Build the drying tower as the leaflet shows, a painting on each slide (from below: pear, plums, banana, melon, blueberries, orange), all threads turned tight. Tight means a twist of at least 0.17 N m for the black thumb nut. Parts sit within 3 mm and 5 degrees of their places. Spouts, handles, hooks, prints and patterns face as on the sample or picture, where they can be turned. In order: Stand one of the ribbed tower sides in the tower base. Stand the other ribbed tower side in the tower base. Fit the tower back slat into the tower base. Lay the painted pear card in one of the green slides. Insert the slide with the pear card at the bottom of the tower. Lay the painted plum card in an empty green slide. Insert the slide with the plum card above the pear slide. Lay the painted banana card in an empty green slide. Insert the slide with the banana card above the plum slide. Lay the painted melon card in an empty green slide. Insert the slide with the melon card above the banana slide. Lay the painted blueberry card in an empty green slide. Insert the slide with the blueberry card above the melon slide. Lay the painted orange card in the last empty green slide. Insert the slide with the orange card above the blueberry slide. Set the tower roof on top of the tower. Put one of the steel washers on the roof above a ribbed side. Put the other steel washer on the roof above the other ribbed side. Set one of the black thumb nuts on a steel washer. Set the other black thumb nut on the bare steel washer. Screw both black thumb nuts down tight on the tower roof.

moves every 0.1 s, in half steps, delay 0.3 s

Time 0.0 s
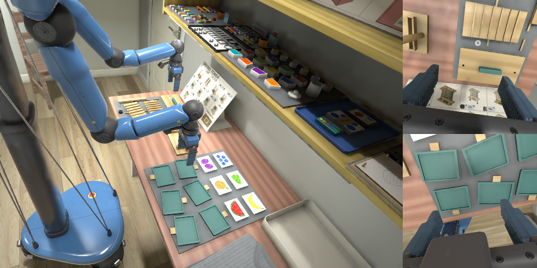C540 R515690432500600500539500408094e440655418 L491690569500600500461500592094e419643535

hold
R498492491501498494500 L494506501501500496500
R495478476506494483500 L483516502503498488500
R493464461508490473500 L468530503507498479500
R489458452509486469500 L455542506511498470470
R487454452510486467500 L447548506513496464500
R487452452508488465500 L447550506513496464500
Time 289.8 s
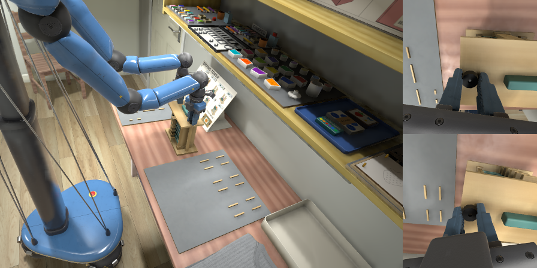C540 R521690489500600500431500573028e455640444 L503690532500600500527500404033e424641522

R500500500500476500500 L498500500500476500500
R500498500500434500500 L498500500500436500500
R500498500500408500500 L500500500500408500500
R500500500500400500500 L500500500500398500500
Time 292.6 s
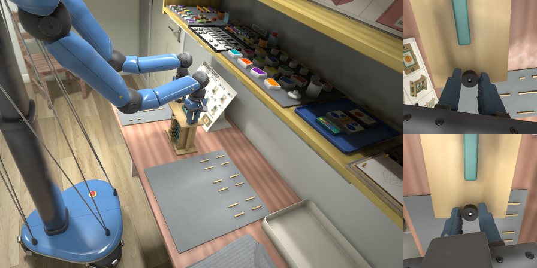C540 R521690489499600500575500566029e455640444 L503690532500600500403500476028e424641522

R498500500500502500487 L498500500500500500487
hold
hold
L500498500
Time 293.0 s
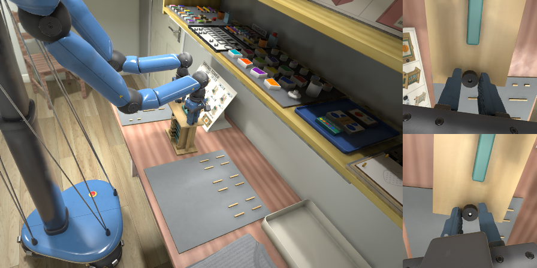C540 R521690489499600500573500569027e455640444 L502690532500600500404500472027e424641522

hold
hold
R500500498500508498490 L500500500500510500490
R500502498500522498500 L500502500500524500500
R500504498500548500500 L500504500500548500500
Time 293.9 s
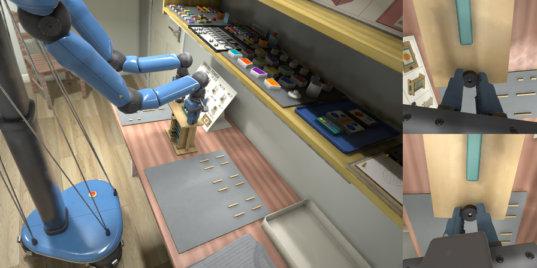C540 R521690489499600500592501539023e456640444 L502690532500600500400500508023e424641522

R500504498498600500500 L500504500500600498500
R500504498498600500500 L500504500500600500500
R500504498498602500500 L500504500500600500500
R500504498498602500500 L500504500500600500500
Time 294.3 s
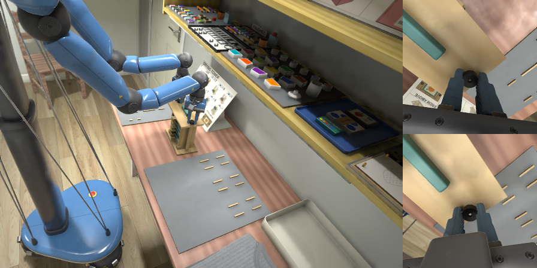C540 R521690489500600501594500465023e455640444 L502690532500600500433500574023e424641522

R500504498498600500500 L500504500500600500500
R500504498498600502500 L500504500500600500500
R500504498498600502500 L500504500500600500500
R500504498500600500500 L500504500500600500500
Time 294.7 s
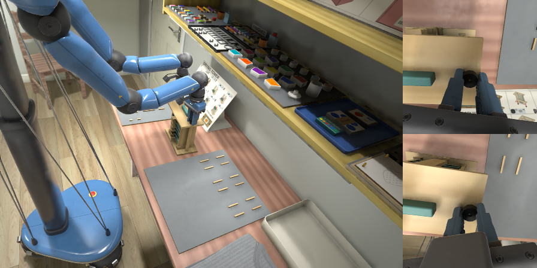C540 R521690489500600501544500410023e455640444 L502690532500600500502500600023e424641522

R500504498500600502500 L500504500500600500500
R500504498500600502500 L500504500500600500500
R500504498500600502500 L500504500500600500500
R500504498500600502500 L500504500500600500500
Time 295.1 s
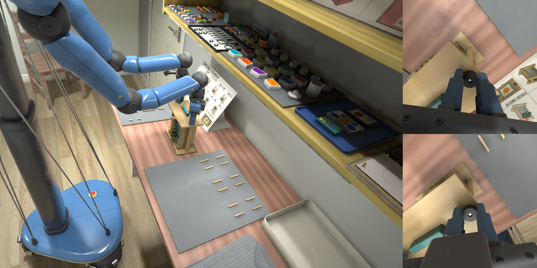C540 R521690489500600500470500405023e455640444 L502690532500600500570500571023e424641522

R500504498500602502500 L500504500500600500500
R500504498500602502500 L500504500500578500500
R500504498500604502500 L500504500500540500500
R500504498500582500500
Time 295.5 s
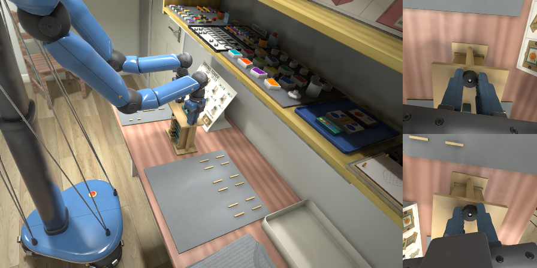C540 R521690489500600500418500443023e455640444 L502690532500600500599500514023e424641522

R500504498500542500500
hold
hold
R500504500498506500514 L498504500500504500513
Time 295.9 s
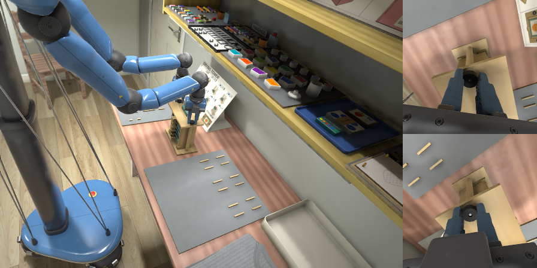C540 R521690489500600500400500501023e455640444 L503690532500600500599500489023e424641522

hold
hold
hold
hold
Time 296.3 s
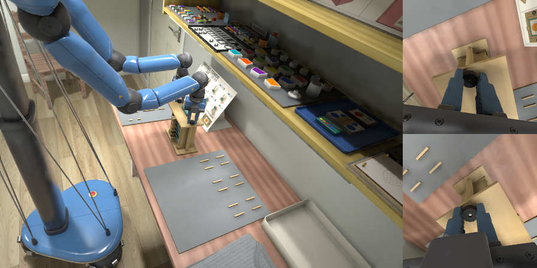C540 R521690489500600500400500502023e455640444 L503690532500600500599500489023e424641522

hold
R500504498500504500500
hold
R500494500 L500494500
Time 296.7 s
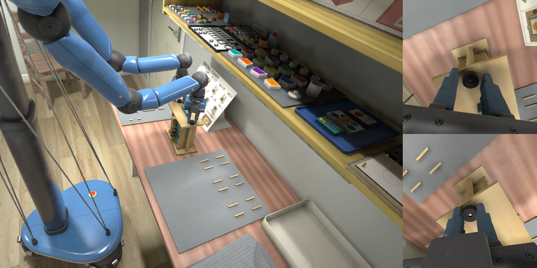C540 R521690489500600500400500503023e455640444 L502691532500600500599500487036e424641522

R498472500 L500474500
R501452494500500500533 L495454505500500500534
R507452463 L477458532
R516462428 L459476563
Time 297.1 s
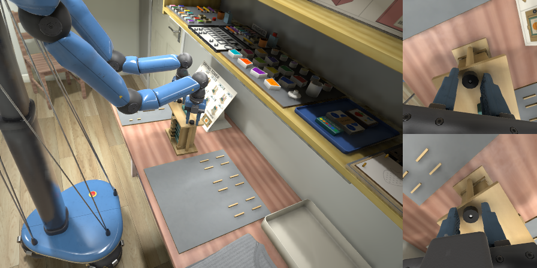C540 R521690489500600500400500504037e455640444 L502690532500600500599500487036e424641522

R521472406 L445488581
R522476400 L442494584
R518482418 L452496568
R513488443 L468498547
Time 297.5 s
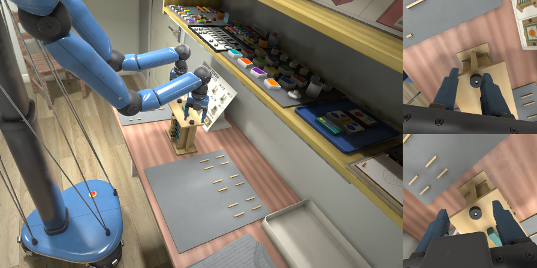C540 R524680475500600500400500504070e456642439 L495682544500600500599500487055e419644526

R508494471 L483500525
R502498490
hold
hold
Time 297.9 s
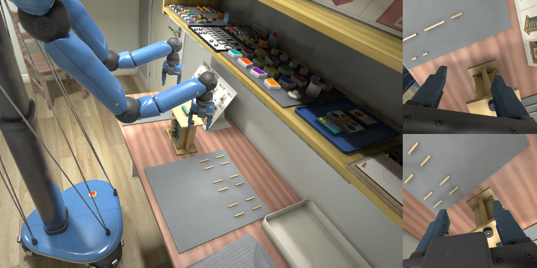C540 R527677462500600500400500504070e457643433 L487681555500600500599500487070e415646530

hold
hold
hold
hold
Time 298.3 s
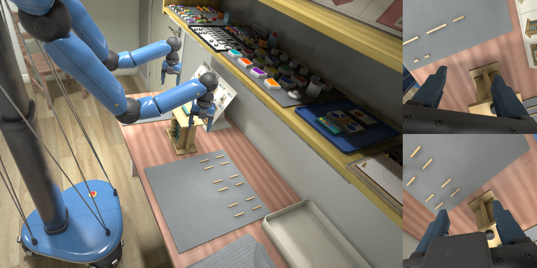C540 R527677462500600500400500504070e457643433 L487681555500600500599500487070e415646530

hold
hold
hold
hold
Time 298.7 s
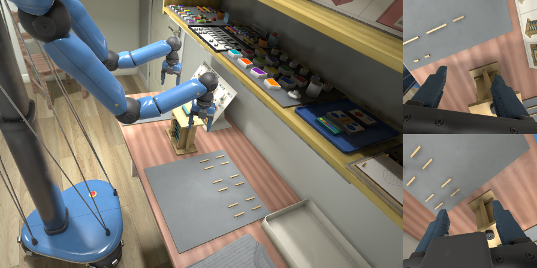C540 R527677462500600500400500504070e457643433 L487681555500600500599500487070e415646530

hold
hold
hold
hold
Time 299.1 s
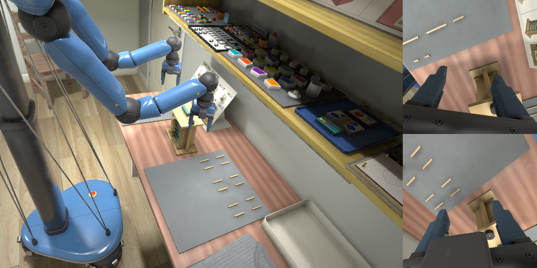C540 R527677462500600500400500504070e457643433 L487681555500600500599500487070e415646530

done
